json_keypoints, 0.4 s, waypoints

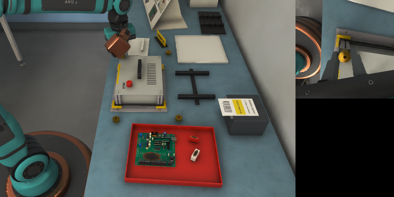R 381 374 72, 1 0 -100, 88 48 0, 24. Camera 582 -466 671, -8 70 -70, 99 11 0
{"arm": {"points": [380.0, 373.8, 191.6, 361.4, 363.2, 71.5, 399.9, 384.3, 71.7]}}

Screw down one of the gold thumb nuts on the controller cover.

{"arm": {"points": [380.7, 374.2, 191.3, 371.0, 374.2, 71.3, 390.9, 372.9, 71.4]}}
